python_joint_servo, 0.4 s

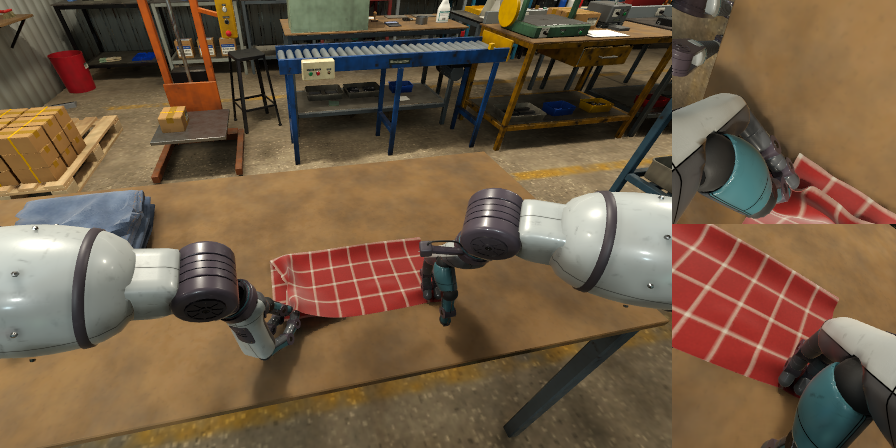R joints 84 70 -74 125 57 -76 65, 563 -303 33, -33 5 -94, 93 -15 -34, 64, tips 21 15 153, 30 99 154, 6 100 154. L joints 113 43 -110 124 66 -51 -117, 602 11 38, 65 -52 -56, 62 -7 78, 0, tips 17 -57 151, 31 -62 155, 3 -63 156. Torso joints 437. Base. Head -12 41. Camera 218 -16 599, 74 -15 -66, -20 -98 0
right.servo_j([1.474, 1.229, -1.295, 2.174, 0.989, -1.326, 1.141])
right.gripper.move(0.064)
right.move_thumb(0.021, 0.015, 0.153)
right.move_index(0.030, 0.099, 0.154)
right.move_middle(0.006, 0.100, 0.154)
left.servo_j([1.964, 0.750, -1.914, 2.166, 1.146, -0.888, -2.043])
left.gripper.move(0.000)
left.move_thumb(0.017, -0.057, 0.151)
left.move_index(0.031, -0.062, 0.155)
left.move_middle(0.003, -0.063, 0.156)
torso.move(0.437)
base.move(0.000, 0.000, 0.000)
head.move(-0.202, 0.721)

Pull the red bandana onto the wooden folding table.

right.servo_j([1.473, 1.232, -1.293, 2.152, 0.999, -1.318, 1.117])
right.gripper.move(0.067)
right.move_index(0.030, 0.105, 0.155)
left.servo_j([1.964, 0.749, -1.914, 2.164, 1.148, -0.888, -2.045])
left.move_thumb(0.026, -0.086, 0.136)
left.move_index(0.028, -0.037, 0.142)
left.move_middle(0.007, -0.049, 0.147)
